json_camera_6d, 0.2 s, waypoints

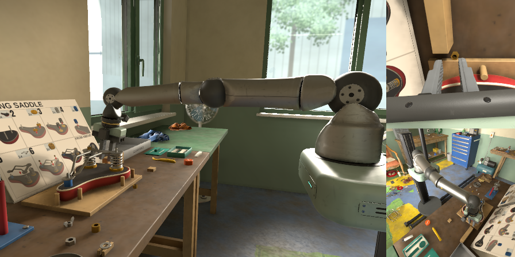R -327 106 929, -20 96 18, 95 23 -20, 23. Base. Camera 313, 3 -99 -15
{"arm": {"position": [-0.327, 0.106, 0.929], "rotation": [0.232, -0.132, 0.964, 0.952, 0.233, -0.198], "gripper": 0.023}, "base": [0.000, 0.000, 0.000]}

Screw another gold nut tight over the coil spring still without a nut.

{"arm": {"position": [-0.328, 0.126, 0.932], "rotation": [0.233, -0.132, 0.964, 0.952, 0.233, -0.198], "gripper": 0.023}, "base": [0.000, 0.000, 0.000]}
